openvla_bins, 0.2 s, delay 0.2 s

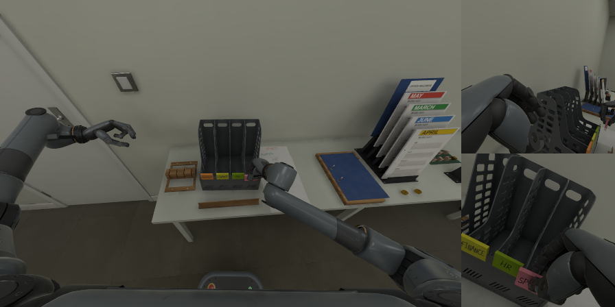R 91 96 678, -25 59 77, 0 -79 61, 0, tips 16 38 123, 24 55 125, 6 55 124, -13 42 57. L -401 -54 603, 80 51 32, -44 86 -25, 22, tips 16 -27 123, 25 -66 124, 6 -66 125, -13 -40 66. Base. Head 1 48. Camera 743, 0 -67 -74

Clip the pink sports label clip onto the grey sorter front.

128 128 129 129 129 127 0 128 128 128 128 128 128 128 128 128 128 128 128 128 128 128 128 128 128 59 128 128 128 128 128 128 128 128 128 128 128 128 128 128 128 128 128
